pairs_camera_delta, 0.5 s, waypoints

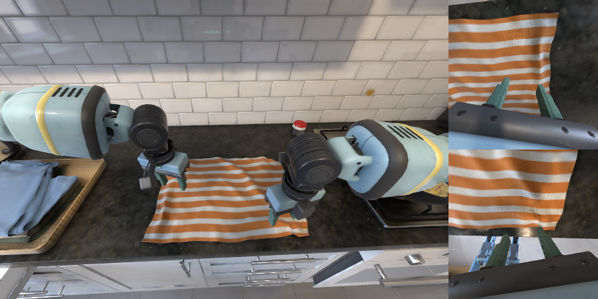R 152 173 423, 0 75 66, 96 -20 22, 52. L -149 99 483, 1 70 72, -96 -18 19, 52. Base. Head 0 42. Camera 1410, 0 -74 -67

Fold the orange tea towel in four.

R: position x=-138 y=+3 z=+0 rotation rx=+3.8 ry=+9.9 rz=+9.4 | L: position x=+131 y=-90 z=+120 rotation rx=+7.5 ry=-11.4 rz=-11.2
